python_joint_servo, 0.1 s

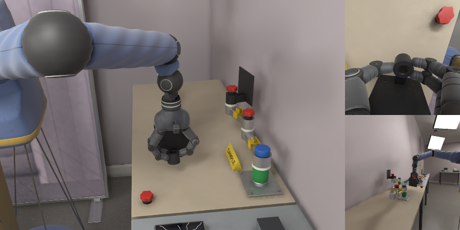R joints 122 58 -128 123 -72 7 -24, 621 -377 77, 1 0 -100, -100 8 -1, 32, tips 0 -28 158, 15 27 160, -15 26 160. Torso joints 652. Base. Camera 446 -1354 712, 16 88 -44, 98 -19 -3
arm.servo_j([2.125, 1.011, -2.228, 2.150, -1.265, 0.129, -0.425])
arm.gripper.move(0.032)
arm.move_thumb(0.000, -0.028, 0.158)
arm.move_index(0.015, 0.027, 0.160)
arm.move_middle(-0.015, 0.026, 0.160)
torso.move(0.652)
base.move(0.000, 0.000, 0.000)

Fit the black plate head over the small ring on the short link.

arm.servo_j([2.153, 0.949, -2.179, 2.165, -1.285, 0.192, -0.274])
arm.gripper.move(0.017)
arm.move_thumb(0.000, -0.014, 0.152)
arm.move_index(0.015, 0.014, 0.155)
arm.move_middle(-0.015, 0.014, 0.155)
